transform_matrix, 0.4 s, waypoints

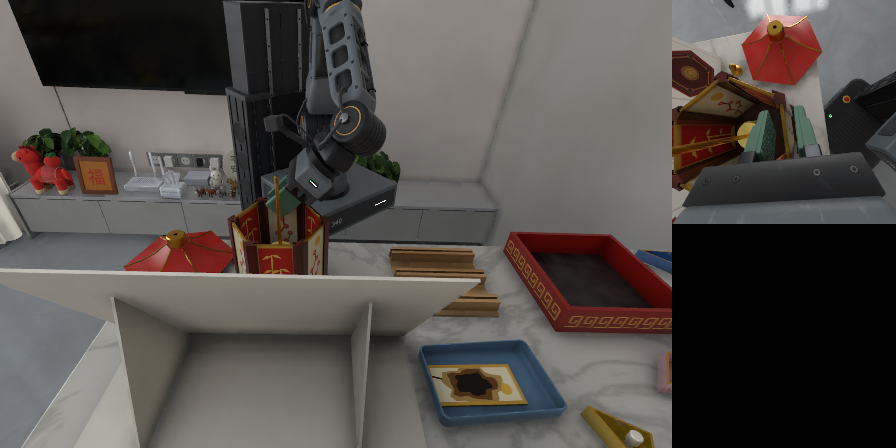R 281 -285 145, -44 -55 -71, -78 62 0, 26. Base. Camera 744 -574 462, -61 56 -56, 66 75 4
matrix: -0.439 -0.784 -0.439 0.281 -0.558 0.621 -0.550 -0.285 0.704 0.003 -0.711 0.145; gripper: 0.026
base: 0.000 0.000 0.000

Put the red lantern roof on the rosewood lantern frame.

matrix: -0.440 -0.783 -0.439 0.288 -0.558 0.621 -0.550 -0.274 0.704 0.003 -0.711 0.185; gripper: 0.060
